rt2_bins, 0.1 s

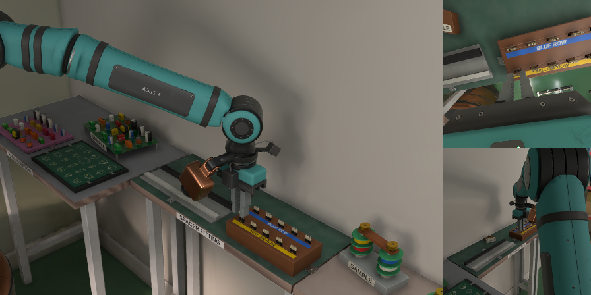R 922 9 72, 0 -1 -100, 75 -66 1, 14. Base. Camera 960 -1019 764, -7 88 -46, 100 8 1

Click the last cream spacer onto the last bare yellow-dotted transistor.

0 129 128 127 128 128 128 237 128 128 128
